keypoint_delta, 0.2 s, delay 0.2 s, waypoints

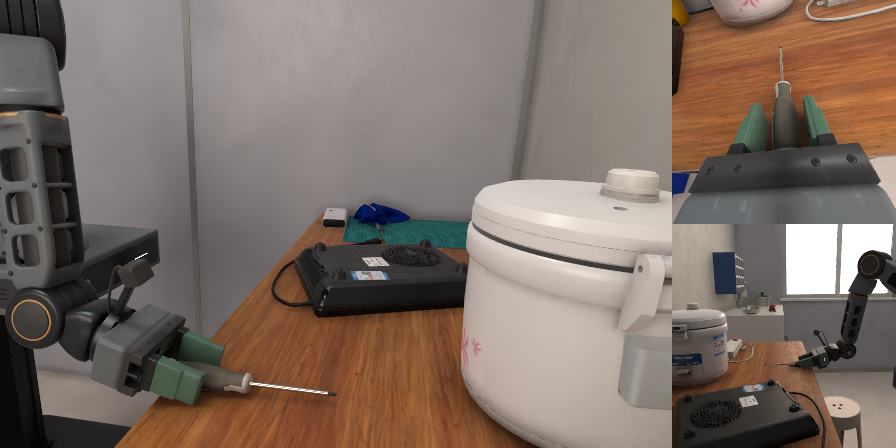R -145 291 447, 94 30 -14, -15 0 -99, 45. Camera 313, 1 24 97, 100 -4 0

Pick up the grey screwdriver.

R493519502508465499508464499
